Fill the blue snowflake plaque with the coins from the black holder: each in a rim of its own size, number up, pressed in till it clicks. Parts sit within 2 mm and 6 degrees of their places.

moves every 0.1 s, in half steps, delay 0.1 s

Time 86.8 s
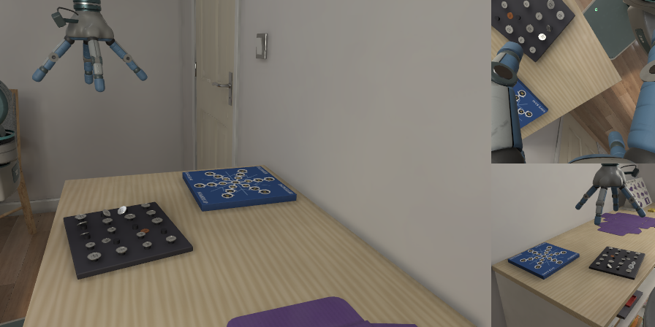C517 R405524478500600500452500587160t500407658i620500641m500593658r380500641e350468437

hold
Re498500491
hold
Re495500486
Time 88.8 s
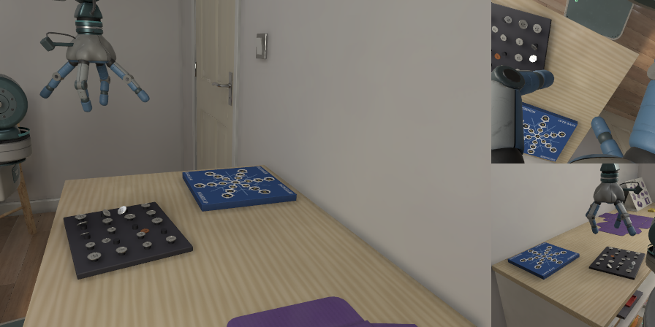C517 R405537478500600500502500600072t500457658i624500638m500548658r376500638e345471438

Rt500513500m500487500
Rt500513500m500487500 B503500495
Rt500513500m500487500 B511500482
Rt500513500m500487500 B519499467
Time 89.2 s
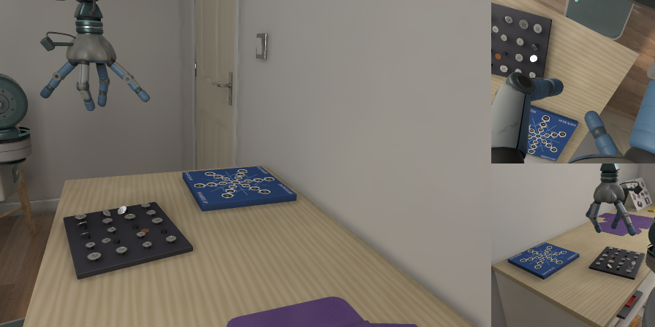C517 R406537477500600500503500600045t500471658i624500638m500535658r376500638e345471438

R504502499t500511500m500487500 B521499462
Rt500506499m500487499 B516500472
R498498500t500506498i500500501m500492497r500500501
Rt500501500m500498500r499500500
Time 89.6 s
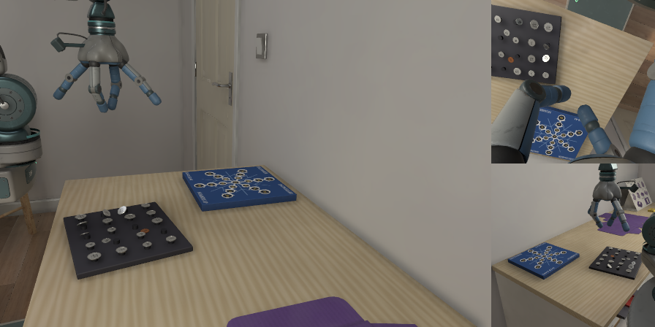C517 R415537471499600500512500599016t500484657i624500638m500519657r376500638e351471439

Rt500505498i499500501m500492497r501500501
Rt500512493i495500504m500481490r505500504
Rt500499501i498500502m500500501r502500502
Rt500501500i501500500m500498499r499500500
